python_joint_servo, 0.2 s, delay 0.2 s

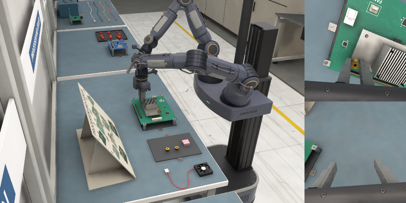R joints 0 23 -12 112 44 10 103, 544 -237 116, 60 22 -77, 34 -94 0, 78. L joints -5 65 39 68 -55 76 -115, 552 -14 67, 0 0 -100, -22 98 0, 17. Torso joints 523. Base. Camera 956 1341 908, -28 -81 -52, -95 32 0
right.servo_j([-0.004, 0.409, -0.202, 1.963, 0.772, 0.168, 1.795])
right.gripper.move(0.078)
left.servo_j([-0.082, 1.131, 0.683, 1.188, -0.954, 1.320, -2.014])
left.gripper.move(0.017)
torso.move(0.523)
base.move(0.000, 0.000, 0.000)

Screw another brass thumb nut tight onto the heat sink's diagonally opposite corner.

right.servo_j([-0.005, 0.409, -0.203, 1.963, 0.771, 0.168, 1.796])
left.servo_j([-0.079, 1.130, 0.683, 1.192, -0.955, 1.319, -2.017])
left.gripper.move(0.026)
